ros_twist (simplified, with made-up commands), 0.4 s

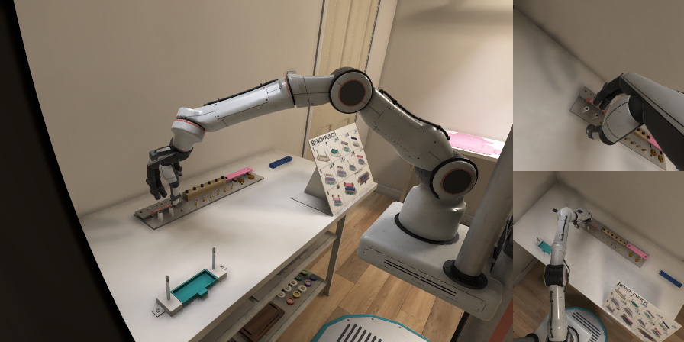R 735 422 911, -5 -6 -100, 100 0 -5, 52, tips 21 30 177, 33 103 178, 9 103 178, -14 57 94, -30 55 84. Base. Camera -16 913 1406, 57 -71 -41, -76 -64 7

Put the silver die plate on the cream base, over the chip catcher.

twist: {linear: {x: 0.160, y: -0.057, z: -0.057}, angular: {x: 0.10, y: -0.07, z: 0.01}}
gripper: {position: 0.052}
thumb: {thumb_x: 0.000, thumb_y: 0.000, thumb_z: 0.000}
index: {index_x: 0.000, index_y: 0.000, index_z: 0.000}
middle: {middle_x: 0.000, middle_y: 0.000, middle_z: 0.000}
ring: {ring_x: 0.000, ring_y: 0.000, ring_z: 0.000}
little: {little_x: 0.000, little_y: 0.000, little_z: 0.000}
cmd_vel: {linear: {x: 0.000, y: 0.000}, angular: {z: 0.000}}
